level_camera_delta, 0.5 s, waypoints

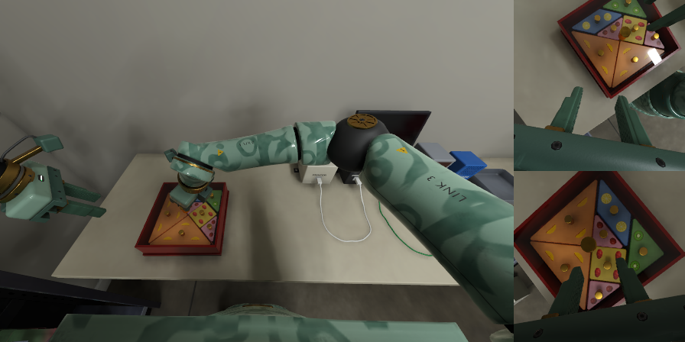R -189 434 269, -33 93 16, 45 1 89, 43. L -371 345 202, 26 93 24, 68 0 -73, 44. Base. Head 1 49. Camera 1428, 0 75 66, 100 0 0

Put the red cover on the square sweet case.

R625431480499500500500 L500500500500500500500 B500500500 E499499
